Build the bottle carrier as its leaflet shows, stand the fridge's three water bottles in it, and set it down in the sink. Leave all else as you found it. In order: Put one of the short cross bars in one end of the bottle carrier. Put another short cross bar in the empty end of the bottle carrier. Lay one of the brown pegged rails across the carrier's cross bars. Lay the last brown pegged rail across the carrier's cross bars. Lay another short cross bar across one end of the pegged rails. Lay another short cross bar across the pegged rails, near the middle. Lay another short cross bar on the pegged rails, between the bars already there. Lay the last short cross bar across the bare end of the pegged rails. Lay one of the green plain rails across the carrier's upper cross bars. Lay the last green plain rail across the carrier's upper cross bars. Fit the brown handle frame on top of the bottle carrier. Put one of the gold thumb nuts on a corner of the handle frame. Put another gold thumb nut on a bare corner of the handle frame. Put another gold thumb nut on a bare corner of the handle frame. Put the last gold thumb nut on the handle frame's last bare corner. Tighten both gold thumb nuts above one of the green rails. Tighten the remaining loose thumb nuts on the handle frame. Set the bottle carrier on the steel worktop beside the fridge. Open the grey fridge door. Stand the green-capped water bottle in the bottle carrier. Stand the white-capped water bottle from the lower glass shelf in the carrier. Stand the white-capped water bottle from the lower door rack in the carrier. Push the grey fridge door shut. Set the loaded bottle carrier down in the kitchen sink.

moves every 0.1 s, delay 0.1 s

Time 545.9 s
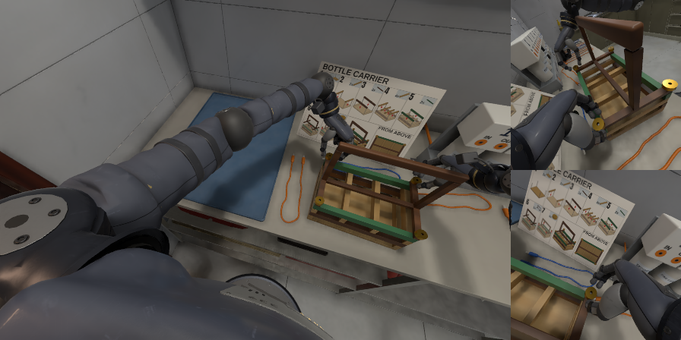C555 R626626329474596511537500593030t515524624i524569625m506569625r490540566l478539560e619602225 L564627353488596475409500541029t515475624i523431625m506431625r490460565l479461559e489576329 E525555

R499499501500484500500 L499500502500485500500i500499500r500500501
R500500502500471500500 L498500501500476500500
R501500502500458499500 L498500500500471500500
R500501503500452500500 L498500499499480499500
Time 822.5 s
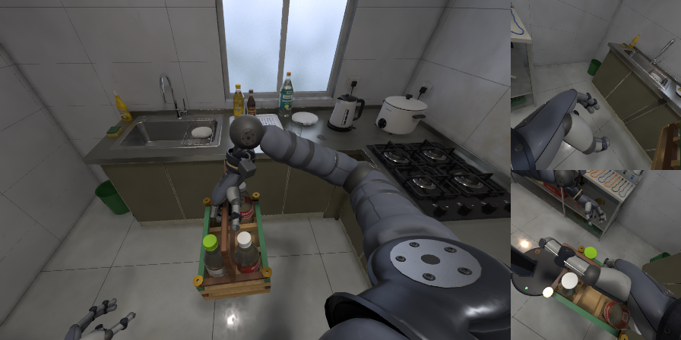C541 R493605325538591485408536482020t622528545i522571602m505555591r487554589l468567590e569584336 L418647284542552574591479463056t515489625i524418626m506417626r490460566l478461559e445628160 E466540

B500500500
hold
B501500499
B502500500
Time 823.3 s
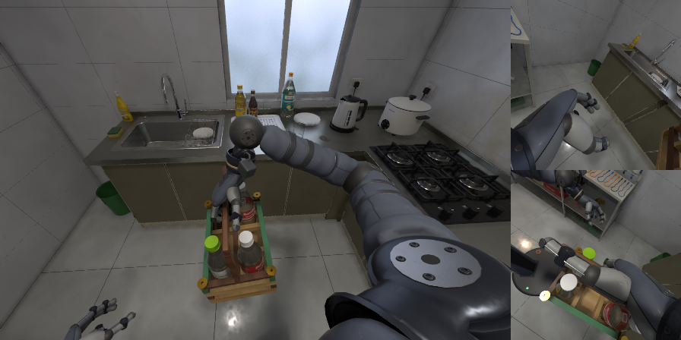C541 R493605325538591485408536482020t622528545i522571602m505555591r487554589l468567590e568584337 L418647284542552575591479463056t515489625i524418626m506417626r490460566l478461559e444628161 E466540

B506500501
B506500501
B507500500
B507500500
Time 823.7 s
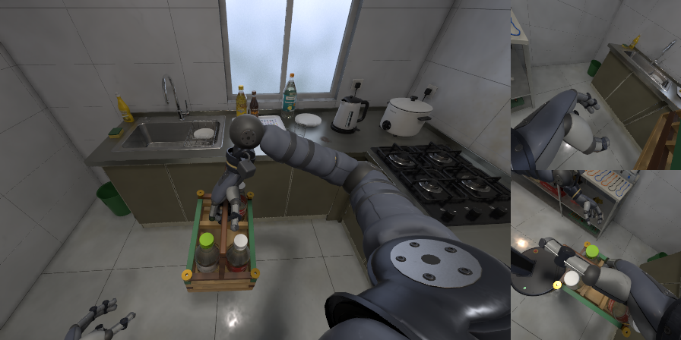C541 R492605325538592486408535483022t622528545i522574603m505556592r487554589l468567591e569584338 L418647284542552575591479463056t515489625i524418626m506417626r490460566l478461559e444628162 E466540

B508500500
B508500501
B509500501
B509500501
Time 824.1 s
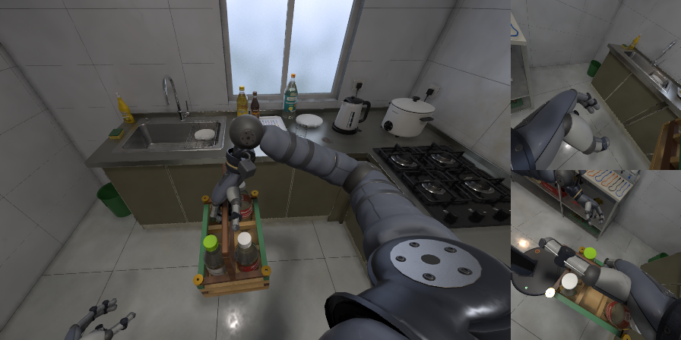C541 R492605325538591486408535482021t622528545i522572603m505555592r487554589l468566590e568584338 L418646284542552575591479463056t515489625i524418626m506417626r490460566l478461559e444628162 E466540

B510500501
B510500501
B510500501
B510500500
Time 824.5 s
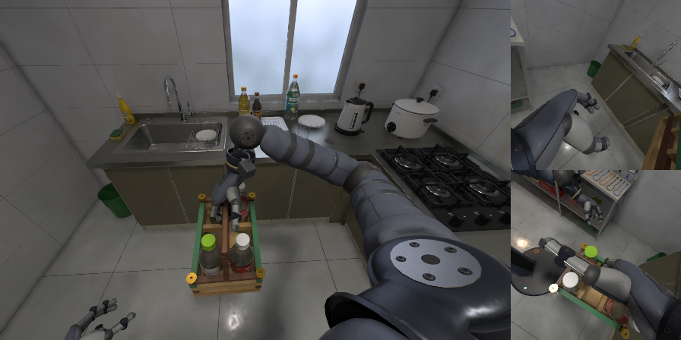C541 R492605325538592486408535483021t622528545i522573603m505555592r487554589l468567590e568584338 L418647284542552575591479463056t515489625i524418626m506417626r490460566l478461559e444628162 E466540

B511500500
B511500500
B511500501
B511500501
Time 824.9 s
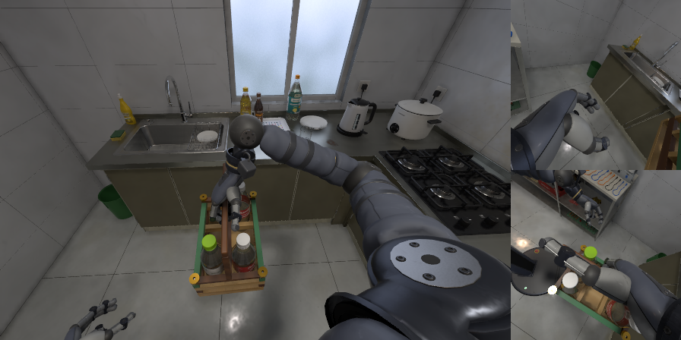C541 R492605325538591486408535482021t622528545i522573603m505556592r487554589l468567590e568584338 L418646284542552575591479463056t515489625i524418626m506417626r490460566l478461559e444628162 E466540

B511500501
B511500501
B511500501
B512500501
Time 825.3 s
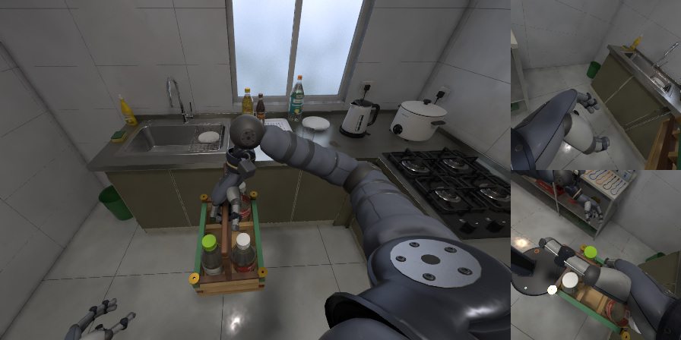C541 R492605325538592486408535483021t622528545i522573603m505555592r487554589l468567590e568584338 L418646284542552575591479463056t515489625i524418626m506417626r490460566l478461559e444628162 E466540

B511500501
B511500501
B511500501
B511500500
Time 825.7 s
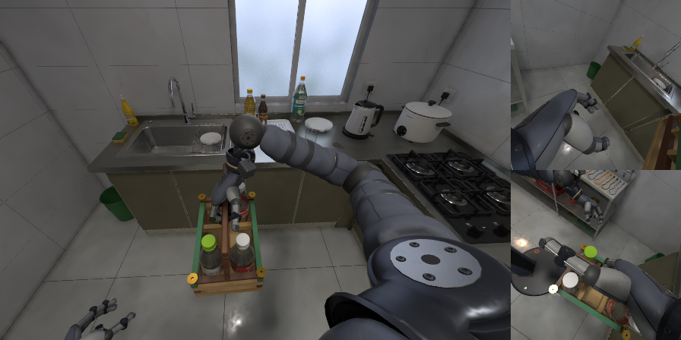C541 R492605325538592486408535482021t622528545i522573603m505556592r487554589l468567590e568584338 L418647284542552575591479463056t515489625i524418626m506417626r490460566l478461559e444628162 E466540

B510500500
B510500501
B510500501
B510500501
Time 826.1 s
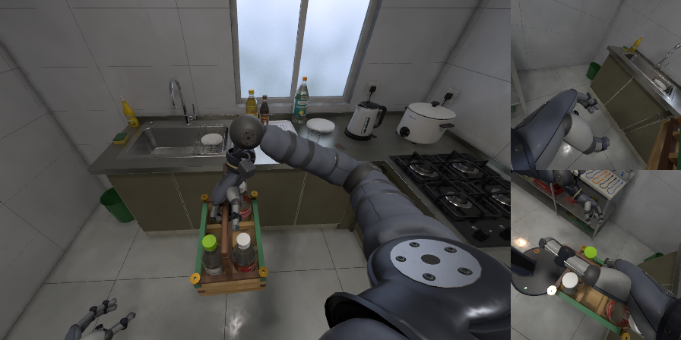C541 R492605325538591486408535483021t622528545i522573603m505555592r487554589l468567590e568584338 L418646284542552575591479463056t515489625i524418626m506417626r490460566l478461559e444628162 E466540

B510500501
B509500501
B508500500
B508500500
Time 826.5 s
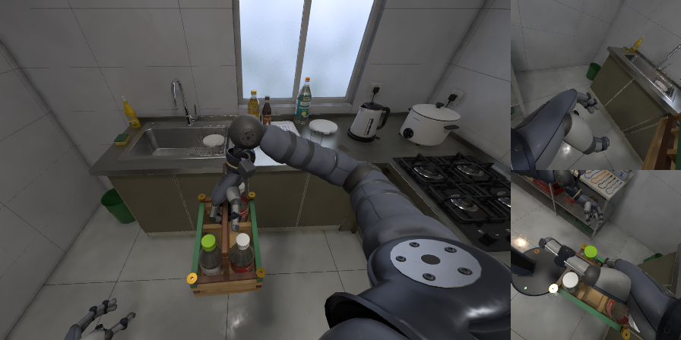C541 R492605325538592486408535482021t622528545i522573603m505556592r487554589l468567590e568584338 L418647284542552575591479463056t515489625i524418626m506417626r490460566l478461559e444628162 E466540

B508500500
B507500501
B506500501
B506500501
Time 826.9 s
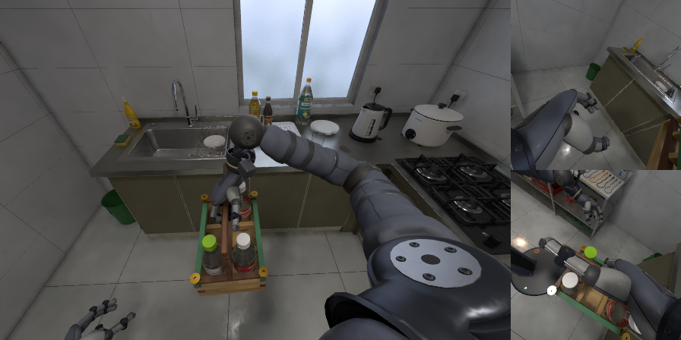C541 R492605325538591486408535483021t622528545i522573603m505555592r487554589l468567590e568584338 L418646284542552575591479463056t515489625i524418626m506417626r490460566l478461559e444628162 E466540

B506500500
B505500500
B504500500
B503500500
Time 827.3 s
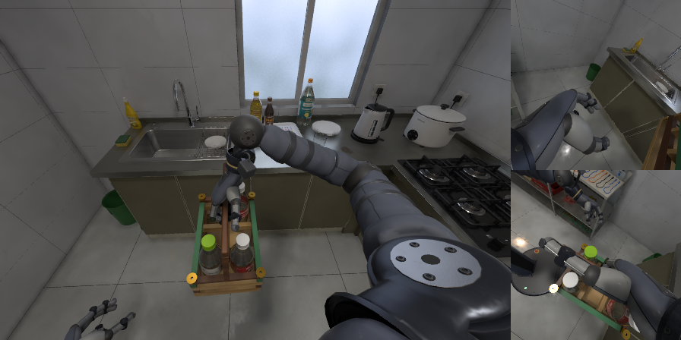C541 R492605325538592486408535483021t622528545i522573603m505556592r487554589l468567590e568584338 L418647284542552575591479463056t515489625i524418626m506417626r490460566l478461559e444628162 E466540

B503500500
hold
B502500500
hold
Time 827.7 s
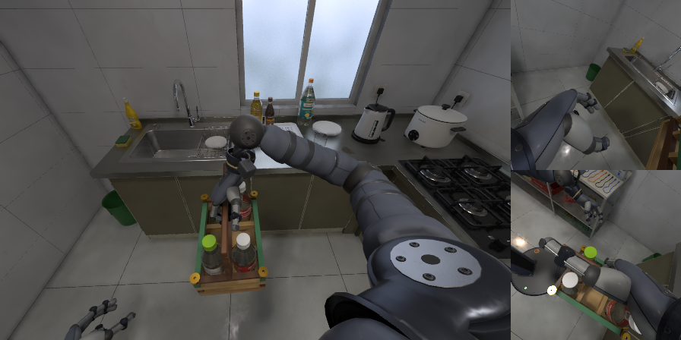C541 R492605325538591486408535483021t622528545i522573603m505555592r487554589l468567590e568584338 L418646284542552575591479463056t515489625i524418626m506417626r490460566l478461559e444628162 E466540

B502500500
B510500501
B523500502
B534500503
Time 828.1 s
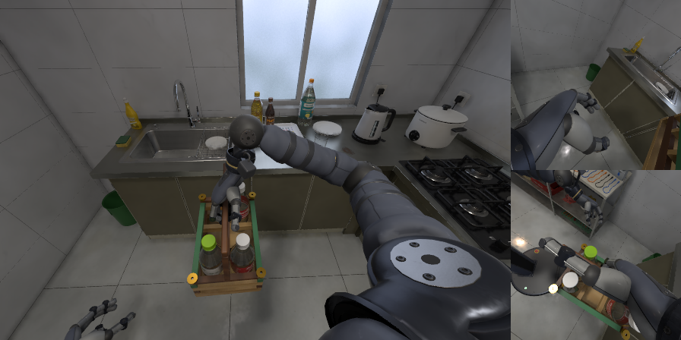C541 R492605325538592486408535483021t622528545i522573603m505556592r487554589l468567590e568584339 L418646284542552575591479463056t515489625i524418626m506417626r490460566l478461559e443628163 E466540

B536500503
B526500502
hold
hold
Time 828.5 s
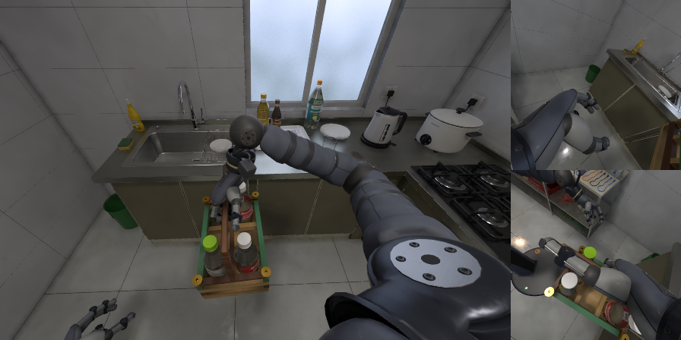C541 R493606325538591485408536482020t622528545i522572603m505555592r487554589l468567590e570584336 L419647283542552574591479463056t515489625i524418626m506417626r490460566l478461559e445628160 E466540

B500500500
hold
B502500499
B503500500
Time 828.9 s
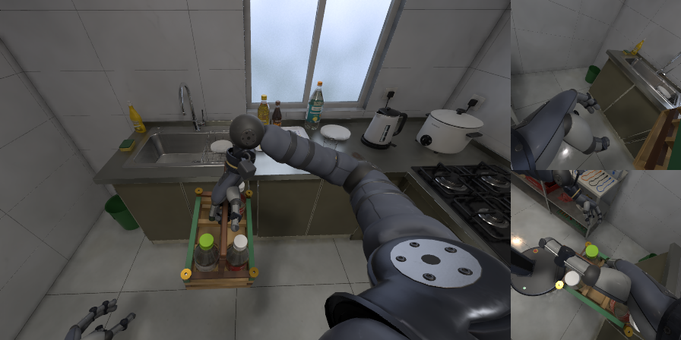C541 R492604326537592487408535483022t622528545i522574604m505556592r487554589l468567590e567584340 L418646285542551575591480463056t515489625i524418626m506417626r490460566l478461559e443628164 E466540

B505500500
B505500500
B505500500
B505500501
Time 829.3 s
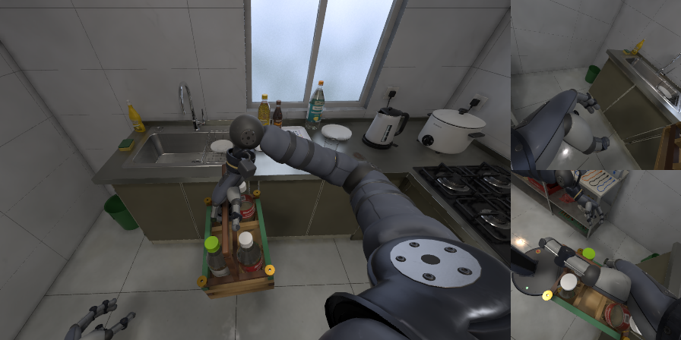C541 R492605325538591485408536482020t622528545i522572603m505555592r487554589l468566589e568584337 L418646284542552575591479463056t515489625i524418626m506417626r490460566l478461559e444628161 E466540

B506500501
B507500501
B507500500
B507500500
